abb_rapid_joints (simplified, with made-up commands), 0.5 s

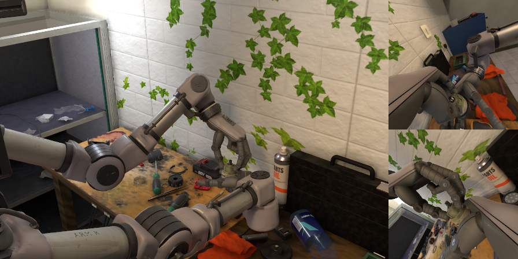R joints 54 -18 32 71 -65 5, 620 180 856, -46 89 -8, 88 44 -16, 96, tips 15 -12 123, 26 105 124, 5 106 125, -16 107 122, -40 102 103. L joints 52 -1 73 35 -102 -30, 650 143 897, -14 -16 -98, -65 76 -3, 25, tips 16 -27 124, 22 -65 125, 5 -69 125, -12 -43 55, -28 -40 50. Torso joints 328. Base. Camera 97 -654 1462, 44 79 -43, 86 -50 -3
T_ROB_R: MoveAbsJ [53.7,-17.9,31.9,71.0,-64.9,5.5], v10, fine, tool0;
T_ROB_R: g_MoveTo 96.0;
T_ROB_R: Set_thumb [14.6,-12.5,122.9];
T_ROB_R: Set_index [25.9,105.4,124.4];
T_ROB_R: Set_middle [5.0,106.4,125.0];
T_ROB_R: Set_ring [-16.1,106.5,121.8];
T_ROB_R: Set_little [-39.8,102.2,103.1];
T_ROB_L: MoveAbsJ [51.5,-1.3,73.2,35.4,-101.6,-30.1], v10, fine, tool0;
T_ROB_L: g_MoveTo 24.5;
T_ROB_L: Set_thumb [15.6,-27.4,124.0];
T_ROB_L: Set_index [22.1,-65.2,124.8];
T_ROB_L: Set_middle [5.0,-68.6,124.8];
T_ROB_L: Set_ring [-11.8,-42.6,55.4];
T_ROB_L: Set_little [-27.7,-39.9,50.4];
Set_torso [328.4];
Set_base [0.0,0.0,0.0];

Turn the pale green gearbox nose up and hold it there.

T_ROB_R: MoveAbsJ [53.7,-18.1,31.8,70.9,-64.8,5.4], v10, fine, tool0;
T_ROB_R: g_MoveTo 57.2;
T_ROB_R: Set_thumb [19.8,26.5,126.2];
T_ROB_R: Set_index [25.9,104.4,124.4];
T_ROB_R: Set_middle [5.0,84.5,126.6];
T_ROB_R: Set_ring [-13.7,84.7,124.1];
T_ROB_R: Set_little [-39.7,101.7,103.7];
T_ROB_L: MoveAbsJ [51.5,-1.3,73.5,35.6,-101.5,-30.1], v10, fine, tool0;
T_ROB_L: g_MoveTo 10.1;
T_ROB_L: Set_thumb [20.2,-62.5,108.9];
T_ROB_L: Set_index [21.1,-48.4,118.9];
T_ROB_L: Set_middle [5.0,-49.0,115.7];
T_ROB_L: Set_ring [-11.6,-42.7,55.3];
T_ROB_L: Set_little [-27.3,-39.2,50.9];
